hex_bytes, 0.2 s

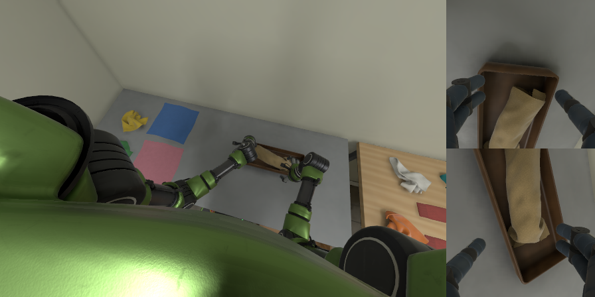R 347 864 270, -1 88 47, 43 -42 80, 90, tips 0 -54 146, 12 53 147, -12 53 147. L 145 881 391, 10 98 17, 19 -19 96, 90, tips 0 54 146, 12 -53 147, -12 -53 147. Base. Head 18 66. Camera 1783, 0 91 41, 100 0 0

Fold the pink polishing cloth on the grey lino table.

7C17917A27C97B37E648F80080080080080080080080080090B80D7EC8107767D249D800800800800800800800800800800800800800800
